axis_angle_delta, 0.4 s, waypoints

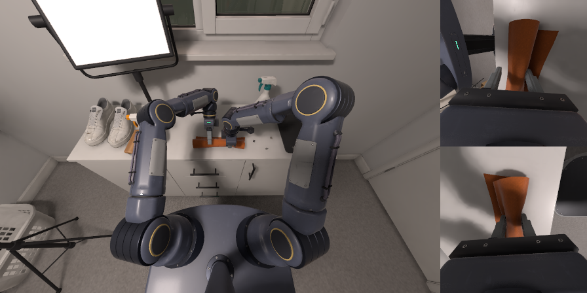R 497 -52 24, 17 -1 -99, -99 0 -17, 31. L 505 53 36, -57 0 -82, 82 0 -57, 52. Base. Head 0 56. Camera 45 0 664, 56 0 -83, 0 -100 0

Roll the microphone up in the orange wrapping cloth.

right position: 0.5 0.1 0.6; rotation: 0.01 1.00 0.00 31.9; gripper: 2.7
left position: -0.5 0.1 0.0; rotation: 0.01 -1.00 0.00 34.0; gripper: 6.2
head: 0.2 -0.2
